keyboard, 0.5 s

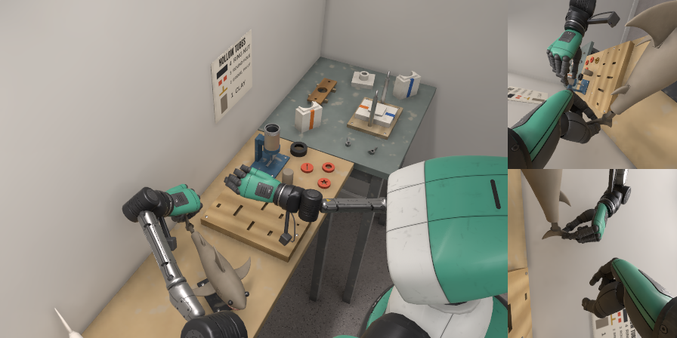R -54 885 874, -50 39 77, -81 -53 -25, 16, tips 15 25 125, 15 68 125, 6 43 74, -10 40 66, -21 39 60. L -179 925 786, -16 91 37, -85 7 -52, 0, tips 16 -37 124, 16 -55 126, 7 -45 62, -10 -43 56, -22 -41 51. Base. Camera 1056, 0 69 72, 100 1 0

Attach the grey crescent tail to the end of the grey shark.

R> x1 L> d4 s6
